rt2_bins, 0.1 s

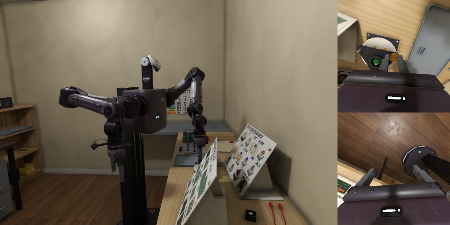R 161 -465 145, 0 0 -100, -84 55 0, 110. L 404 -24 102, 0 0 -100, -46 89 0, 24. Base. Camera 753 -1120 545, -44 88 -15, 90 44 -3

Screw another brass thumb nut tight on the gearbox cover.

0 128 128 128 128 128 128 0 128 128 128 128 129 121 165 128 128 128
